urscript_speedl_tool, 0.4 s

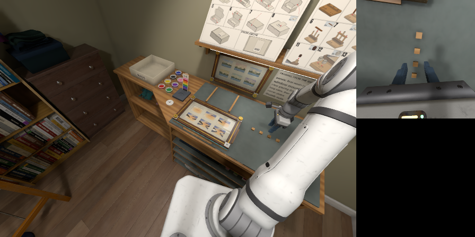R 532 614 421, 0 100 1, 40 0 92, 40. Base. Camera 1526, 0 78 62, 100 0 0

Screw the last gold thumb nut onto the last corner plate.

speedl(in_tool([-0.230, -0.057, 0.012, 0.00, 0.00, -1.64]), a=5)
rq_move(163)
set_base([0.000, 0.000, 0.000])
